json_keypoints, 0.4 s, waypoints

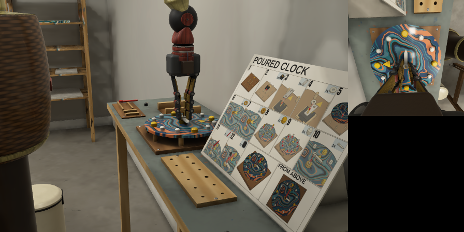R 574 -21 77, 0 0 -100, -100 0 0, 14. Base. Camera 200 -1029 369, 31 91 -27, 95 -32 -1
{"arm": {"points": [573.9, -21.7, 197.2, 591.0, -21.2, 77.2, 556.7, -21.1, 77.2]}, "base": [0.0, 0.0, 0.000]}

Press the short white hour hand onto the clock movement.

{"arm": {"points": [576.0, -21.8, 193.7, 590.0, -21.2, 73.7, 561.9, -21.1, 73.7]}, "base": [0.1, 0.1, 0.000]}
